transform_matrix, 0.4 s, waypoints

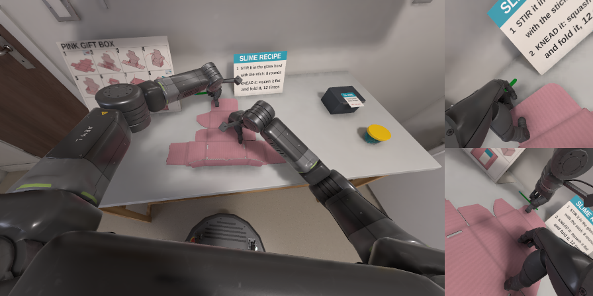R 503 -4 816, 2 1 -100, 90 43 2, 89, tips 13 -5 124, 20 95 126, 3 101 125, -13 98 122, -27 97 106. L 694 96 813, -2 0 -100, -100 -9 2, 27, tips 17 -18 106, 16 -75 107, 6 -44 74, -10 -40 66, -21 -39 60. Base. Head 6 54. Camera 99 7 1326, 53 6 -85, 10 -99 -1
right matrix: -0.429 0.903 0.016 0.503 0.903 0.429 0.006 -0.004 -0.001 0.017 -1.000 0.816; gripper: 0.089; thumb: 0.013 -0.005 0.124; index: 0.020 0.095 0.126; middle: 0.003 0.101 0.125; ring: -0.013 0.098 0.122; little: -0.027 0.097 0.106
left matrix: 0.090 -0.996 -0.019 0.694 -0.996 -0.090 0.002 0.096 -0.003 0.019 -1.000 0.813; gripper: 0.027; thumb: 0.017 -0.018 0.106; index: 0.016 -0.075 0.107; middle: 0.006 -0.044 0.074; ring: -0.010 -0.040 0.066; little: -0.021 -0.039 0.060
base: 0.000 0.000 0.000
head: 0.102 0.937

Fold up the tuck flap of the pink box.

right matrix: -0.426 0.905 0.010 0.502 0.905 0.426 0.002 -0.006 -0.002 0.010 -1.000 0.798; gripper: 0.075; thumb: 0.016 0.012 0.126; index: 0.020 0.091 0.127; middle: 0.004 0.098 0.126; little: -0.027 0.098 0.106
left matrix: 0.091 -0.996 -0.019 0.697 -0.996 -0.091 0.002 0.097 -0.004 0.018 -1.000 0.812; gripper: 0.026; thumb: 0.017 -0.018 0.107
base: 0.000 0.001 -0.001
